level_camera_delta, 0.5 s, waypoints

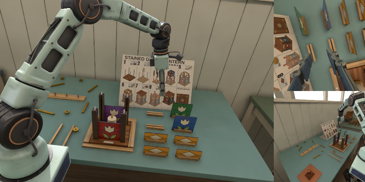R 159 456 795, 17 98 -2, -7 -1 -100, 42. Base. Camera 657, 4 51 86, 100 -8 0

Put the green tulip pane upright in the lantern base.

R627557535503500488500 B500500500
